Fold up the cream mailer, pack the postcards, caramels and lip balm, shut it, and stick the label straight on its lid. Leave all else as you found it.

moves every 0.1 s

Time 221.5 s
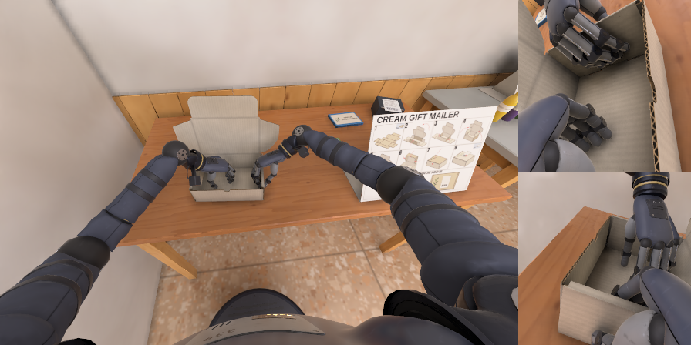C551 R502638350484589458402482500004t514539623i520557624m504557624r488557620l472563609e581588313 L463642354500600501412500452041t516481624i521425625m504425625r488425621l473423609e404606277 E493551

L496518497
L496507497
L496492498
L498475499
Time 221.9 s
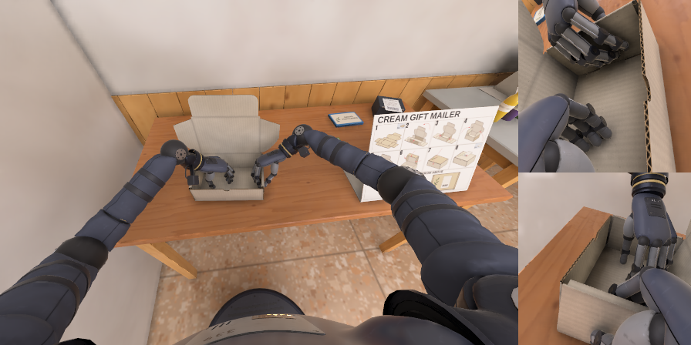C551 R502638350483589458402482500003t515539623i524557625m504557624r488557620l473562609e582588312 L462641352499600499412499452046t512486625i521425625m504426625r488425621l473423609e403605276 E493551

Ri496479489 L502462500501500499500t500499500
L503461498501499499500t503495499
L504467496502496497500t503494499
L507475494503493496500
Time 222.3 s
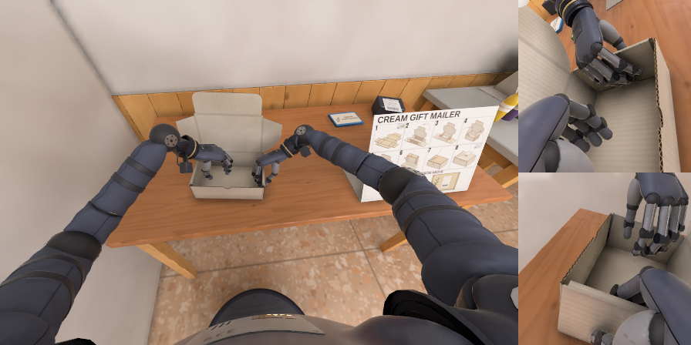C551 R502637350481588457402480502003t515539623i521557625m504557624r488558620l473562609e582588312 L463625351502600501413502450043t514483624i521426625m504426625r488425621l473423609e400601278 E493551

Rt508537478i499480490m501493496r500497499l500499500 L511482492503491495500t501498500
L514486490504489493500t501499500
L516488489505488492500
Ri504482492 L516488489506488492500
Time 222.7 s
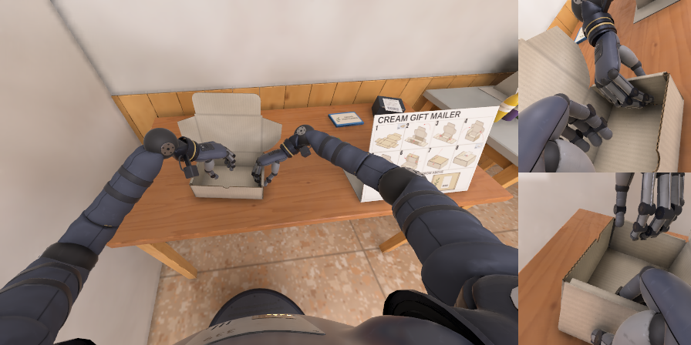C551 R502637350481588457402480503003t515539623i516557624m504557624r488557620l472561609e582588312 L469617347511599509423514437041t515481624i521426625m504426625r488425621l473423609e399605273 E493551

L511492492504491494500
L505497496
Rt506535479i500478490m500492496r501497499l500499500
L500501501500500500500
